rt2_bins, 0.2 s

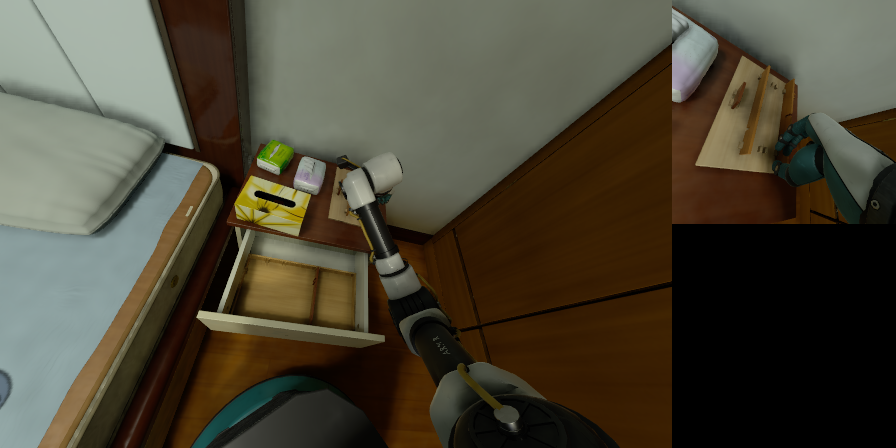R 556 -478 255, -17 1 -99, 54 -84 -10, 14, tips 15 32 124, 23 61 125, 6 61 125, -10 40 66, -22 39 60. Base. Head -33 31. Camera 300 -53 766, 37 -47 -80, -48 -84 27

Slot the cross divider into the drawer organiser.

0 134 120 130 123 119 101 217 128 128 128 128 128 128 128 128 128 128 128 128 128 128 128 128 128 128 128 128
